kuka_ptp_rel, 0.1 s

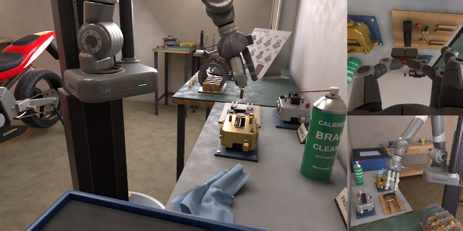R joints -41 7 11 130 -23 26 -69, 380 364 133, 29 23 -93, -61 79 0, 11, tips 0 -19 157, 30 95 176, 0 15 160, -30 94 176. Torso joints 735. Base. Camera 951 -346 357, -75 55 -36, 59 81 1

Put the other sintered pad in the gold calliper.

PTP_REL {A1 3.99, A2 -0.10, A3 -0.10, A4 -0.34, A5 4.17, A6 0.30, A7 -7.77}
GRIP(0.0)
